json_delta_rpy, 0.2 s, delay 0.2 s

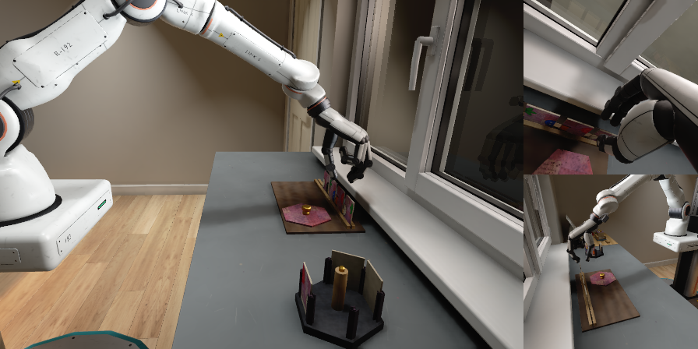R 809 229 862, 1 -1 -100, 98 -20 1, 25, tips 22 43 177, 34 90 178, 9 90 178, -14 57 94, -30 56 85. Base. Camera 511 -611 1145, 7 94 -32, 100 -7 2

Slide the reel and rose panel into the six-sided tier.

{"arm": {"position": {"x": 3.4, "y": 10.5, "z": -17.9}, "rotation": {"roll": 0.3, "pitch": 0.2, "yaw": 3.6}}}
